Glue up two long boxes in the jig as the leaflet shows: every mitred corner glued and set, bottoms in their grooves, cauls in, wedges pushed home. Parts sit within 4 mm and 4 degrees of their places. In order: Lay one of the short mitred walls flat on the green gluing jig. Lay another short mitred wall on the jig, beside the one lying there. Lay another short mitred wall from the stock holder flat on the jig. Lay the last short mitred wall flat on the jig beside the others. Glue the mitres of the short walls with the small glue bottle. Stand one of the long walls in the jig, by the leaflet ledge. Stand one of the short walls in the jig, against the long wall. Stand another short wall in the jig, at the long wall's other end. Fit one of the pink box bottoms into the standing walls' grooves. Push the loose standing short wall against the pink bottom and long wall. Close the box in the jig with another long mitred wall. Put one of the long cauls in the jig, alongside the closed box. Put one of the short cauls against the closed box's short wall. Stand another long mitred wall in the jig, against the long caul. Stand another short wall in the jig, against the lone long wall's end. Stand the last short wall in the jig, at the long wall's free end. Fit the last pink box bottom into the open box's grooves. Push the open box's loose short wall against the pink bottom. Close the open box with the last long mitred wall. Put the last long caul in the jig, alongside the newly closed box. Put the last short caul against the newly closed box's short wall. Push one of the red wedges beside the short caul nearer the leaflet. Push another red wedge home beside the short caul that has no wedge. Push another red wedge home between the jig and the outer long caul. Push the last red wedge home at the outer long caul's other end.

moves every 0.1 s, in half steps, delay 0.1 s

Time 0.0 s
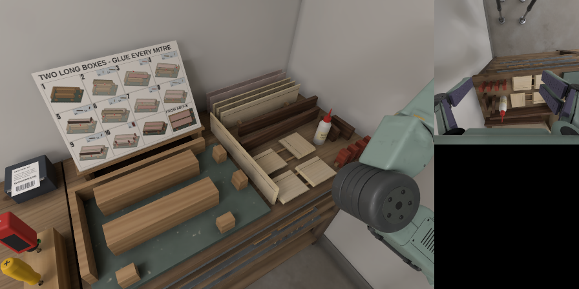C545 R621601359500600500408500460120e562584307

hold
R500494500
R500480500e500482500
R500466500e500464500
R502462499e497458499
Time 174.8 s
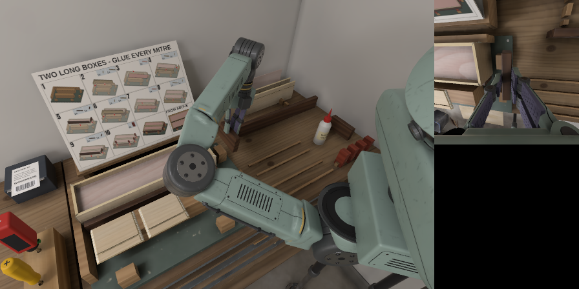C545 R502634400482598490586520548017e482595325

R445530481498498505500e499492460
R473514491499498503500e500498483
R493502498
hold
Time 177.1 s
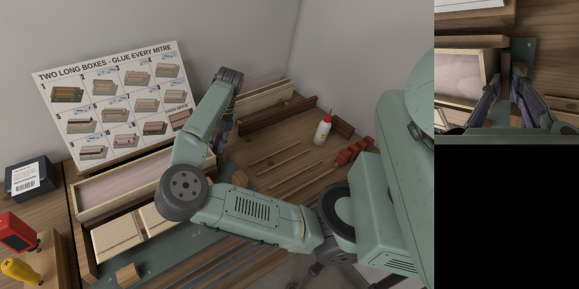C545 R495649397481598489585522548022e480599318

hold
R505478502
R509456505
R511442506
R513446512500504500500
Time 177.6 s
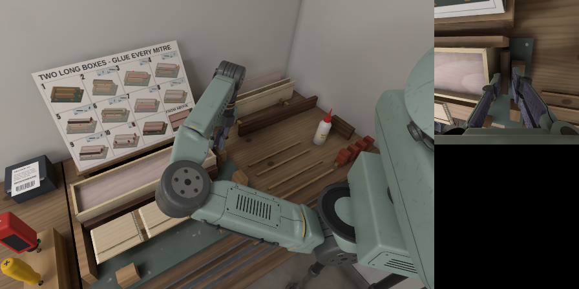C545 R497641398481598489585522548022e482596320

R527468541498520494500
R545488575496540491500
R557502594494552490500e512520601
R557502594496554489500
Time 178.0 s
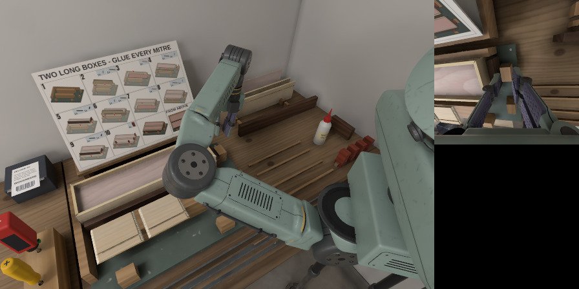C545 R504637411484598491595518527022e484596333

R557502594496556489500
R554502593498554490500
R555502594498556490500
R554502593500554489500
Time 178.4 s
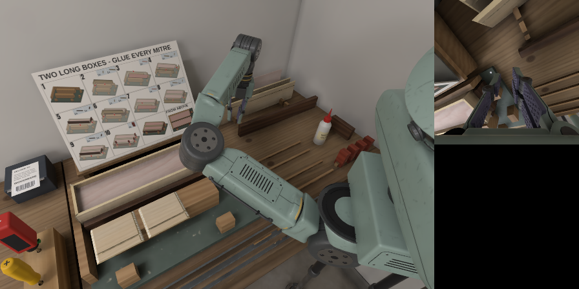C545 R516637430489599493599510487022e491599353

R554502593501554491500
R554502593501554491500
R555502594502554493500
R555500594503556492500
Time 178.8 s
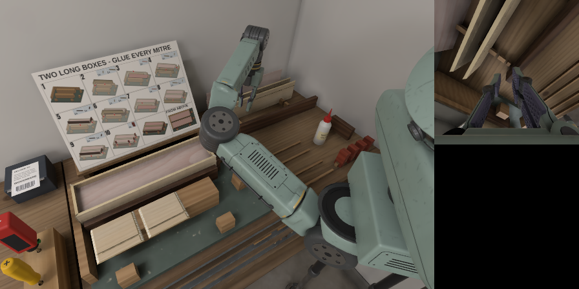C545 R527637449494600495587503451022e502602370

R555500596503556492500
R551502591503554492500
R553502591506554493500
R548502584506548493500
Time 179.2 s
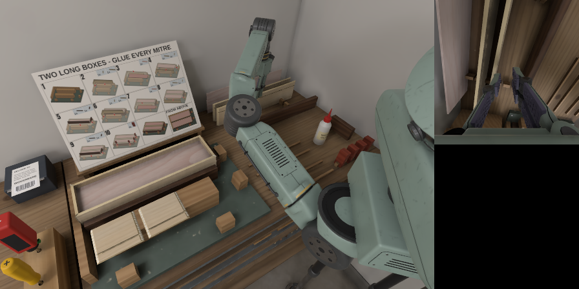C545 R539638468499600498562499421022e520604386

R530500555506532498500
R513500527504516499500
R499498509
hold
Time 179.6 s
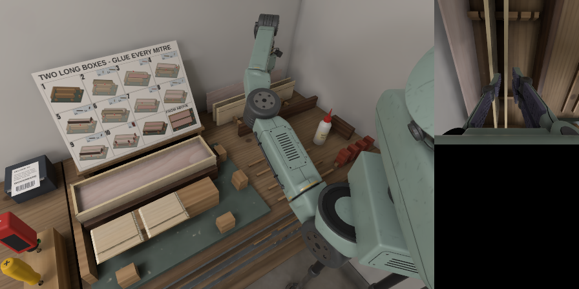C545 R543638475501600500549499413022e529604391

hold
hold
hold
hold
hold
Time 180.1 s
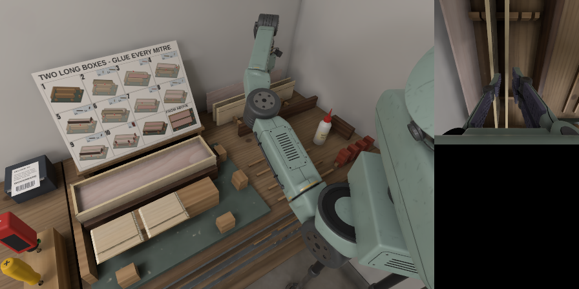C545 R543638476500600500549500413022e529604391

R500520500
R500540500
R500548500
R500538500
R500522500
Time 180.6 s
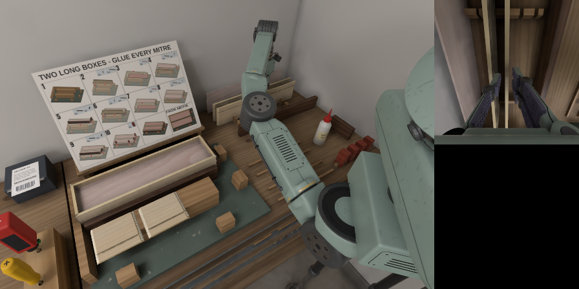C545 R543645476500600500549500413022e525608390

R500512500
hold
hold
R500498500500500500478
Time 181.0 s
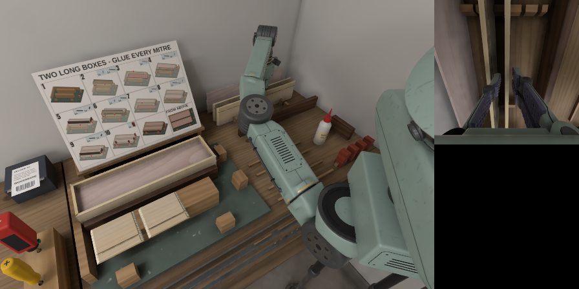C545 R543647476500600500549500413022e525609390

hold
R500500500
hold
hold
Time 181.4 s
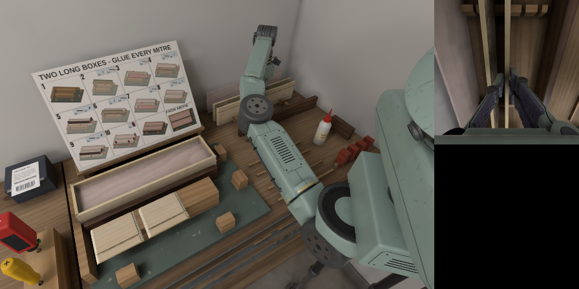C545 R543647476500600500549500413007e525608390

hold
hold
hold
hold
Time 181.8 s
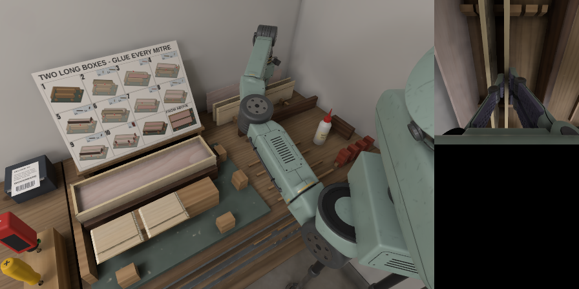C545 R543647476500600500549500413007e525608390

hold
R500488500
R500474500
R500448500
R501426497
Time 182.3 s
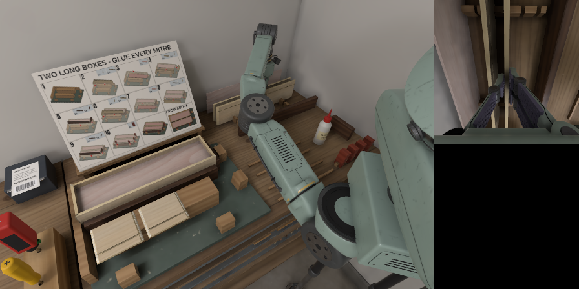C545 R543642476500600500549500413007e527606390

R499404487501500502500
R496400474
R489408444
R482428417
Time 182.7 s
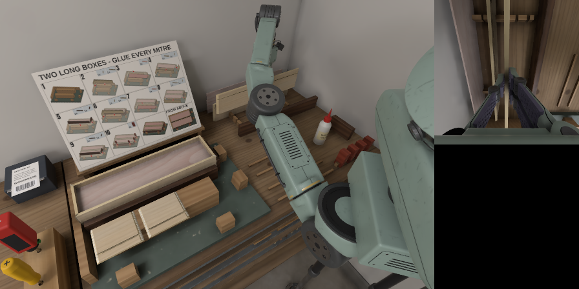C545 R542625472500600500549501413007e529596387

R472454397
R469470390e397494425
R466486387
R463494386
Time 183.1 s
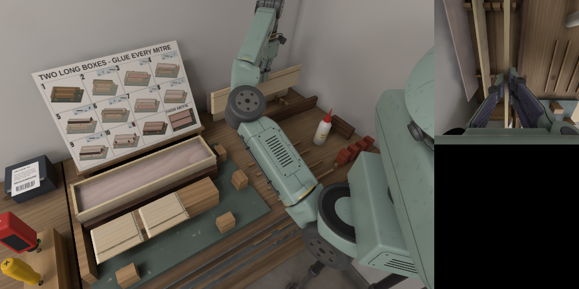C545 R537616451499600502549502413007e508594371

R459500387
R456500390e432490400
R450500391e439484391
R449500393
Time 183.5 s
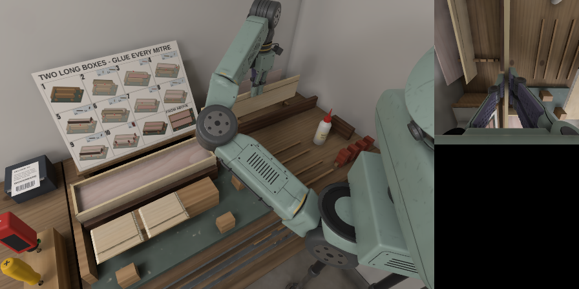C545 R528615428499600501549502413007e493592351

R443500396
R440500397e465494385
R437500400e473492384
R432500400e478502386
